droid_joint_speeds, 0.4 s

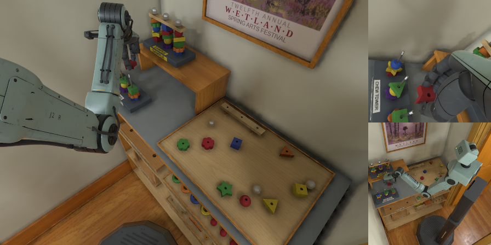R joints -18 21 105 5 -90 -7, 637 214 200, 0 -1 -100, 90 44 -1, 26, tips 19 32 148, 32 76 150, 7 78 149, -13 52 68. Torso joints 833. Base. Camera 55 -283 678, 59 25 -76, 39 -92 0

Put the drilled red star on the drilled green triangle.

[-0.13, 0.15, -0.24, -0.02, 0.08, 0.02, 0.91, 0.004, -0.001, 0.002, 0.000, 0.000, 0.000, 0.000, 0.000, 0.000, 0.000, 0.000, 0.000, 0.000, 0.000, 0.000, 0.000]
